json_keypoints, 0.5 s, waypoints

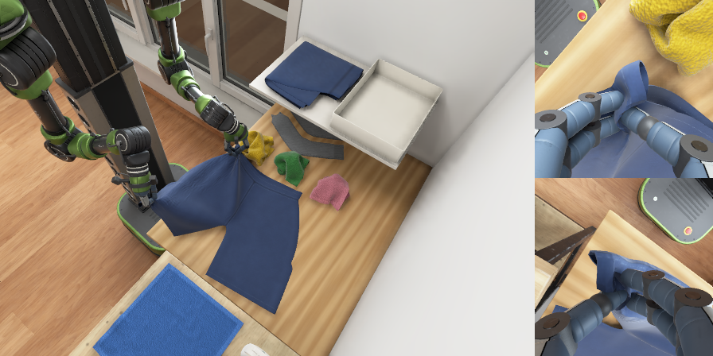R 359 -185 232, 0 0 -100, -71 70 0, 0, tips 0 -5 145, 12 6 147, -12 8 147. L 389 196 132, 0 0 -100, 71 71 0, 0, tips 0 5 143, 12 -9 146, -12 -8 147. Base. Camera 949 -368 1241, -30 42 -85, 76 64 5
{"right": {"points": [359.3, -185.5, 352.1, 366.5, -192.3, 232.1, 352.3, -178.2, 232.1], "thumb": [0.0, -5.2, 144.9], "index": [11.5, 6.2, 147.2], "middle": [-11.5, 8.0, 146.8]}, "left": {"points": [389.0, 195.6, 252.4, 395.8, 202.8, 132.4, 381.6, 188.7, 132.4], "thumb": [0.0, 5.2, 143.5], "index": [11.5, -8.6, 146.0], "middle": [-11.5, -8.2, 146.5]}, "base": [0.0, 0.0, 0.000]}

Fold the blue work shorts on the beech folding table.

{"right": {"points": [357.5, -185.6, 352.9, 364.8, -192.4, 232.9, 350.6, -178.3, 232.9], "thumb": [0.0, 24.4, 124.5], "index": [11.5, -21.0, 132.1], "middle": [-11.5, -16.9, 132.9]}, "left": {"points": [387.3, 195.7, 253.2, 394.2, 202.8, 133.2, 380.0, 188.7, 133.2], "thumb": [0.0, -20.7, 126.4], "index": [11.5, 14.0, 133.7], "middle": [-11.5, 17.2, 133.0]}, "base": [4.4, 0.0, 0.000]}
